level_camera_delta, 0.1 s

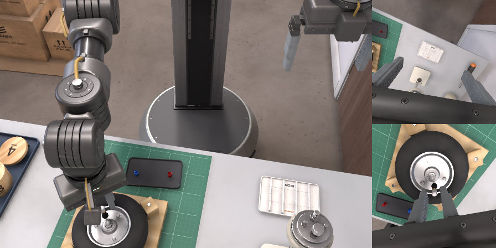R -168 656 322, 0 100 1, -88 0 -48, 24. L 226 418 464, 0 100 0, 100 0 -1, 110. Camera 1554, -1 78 62, 100 1 0

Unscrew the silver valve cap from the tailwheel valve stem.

R499502500500500500500 L500500500
